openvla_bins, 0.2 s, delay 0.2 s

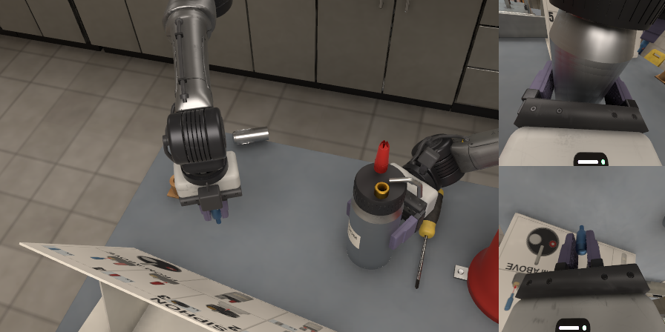R -57 66 867, 9 62 78, 99 -17 2, 17. L 205 91 866, -73 58 -36, -67 -54 51, 78. Camera 843, -9 -62 -78

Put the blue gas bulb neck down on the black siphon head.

155 113 101 129 133 134 30 128 128 128 128 128 128 179
